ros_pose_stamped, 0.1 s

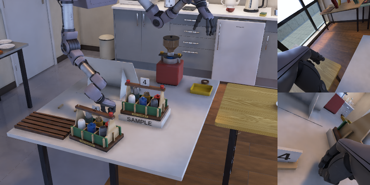R 311 -213 25, 0 0 -100, 14 99 0, 0, tips 15 42 122, 21 54 124, 5 54 123, -11 40 63, -27 37 57. L 573 328 478, -9 -16 -98, -98 16 7, 96, tips 15 12 123, 26 -105 124, 5 -106 125, -16 -106 122, -40 -102 103. Base. Camera 1552 -1240 966, -62 65 -44, 72 69 -1
right_pose: {position: {x: 0.3105, y: -0.2128, z: 0.0250}, orientation: {x: -0.069, y: -0.998, z: 0.001, w: 0.000}}
right_gripper: {position: 0.0000}
right_thumb: {thumb_x: 0.0152, thumb_y: 0.0417, thumb_z: 0.1221}
right_index: {index_x: 0.0210, index_y: 0.0539, index_z: 0.1244}
right_middle: {middle_x: 0.0050, middle_y: 0.0537, middle_z: 0.1231}
right_ring: {ring_x: -0.0113, ring_y: 0.0398, ring_z: 0.0632}
right_little: {little_x: -0.0271, little_y: 0.0375, little_z: 0.0573}
left_pose: {position: {x: 0.5727, y: 0.3278, z: 0.4775}, orientation: {x: 0.647, y: -0.757, z: 0.030, w: 0.086}}
left_gripper: {position: 0.0960}
left_thumb: {thumb_x: 0.0150, thumb_y: 0.0120, thumb_z: 0.1231}
left_index: {index_x: 0.0259, index_y: -0.1055, index_z: 0.1244}
left_middle: {middle_x: 0.0050, middle_y: -0.1062, middle_z: 0.1253}
left_ring: {ring_x: -0.0161, ring_y: -0.1063, ring_z: 0.1217}
left_little: {little_x: -0.0397, little_y: -0.1020, little_z: 0.1032}
base: {forward: 0.0000, left: 0.0000, turn_left: 0.000}

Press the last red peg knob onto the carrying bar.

right_pose: {position: {x: 0.3106, y: -0.2129, z: 0.0261}, orientation: {x: -0.069, y: -0.998, z: 0.001, w: 0.000}}
right_thumb: {thumb_x: 0.0152, thumb_y: 0.0407, thumb_z: 0.1245}
right_index: {index_x: 0.0210, index_y: 0.0514, index_z: 0.1254}
right_middle: {middle_x: 0.0050, middle_y: 0.0530, middle_z: 0.1254}
right_ring: {ring_x: -0.0114, ring_y: 0.0401, ring_z: 0.0662}
right_little: {little_x: -0.0271, little_y: 0.0377, little_z: 0.0595}
left_pose: {position: {x: 0.5728, y: 0.3279, z: 0.4775}, orientation: {x: 0.647, y: -0.757, z: 0.030, w: 0.086}}
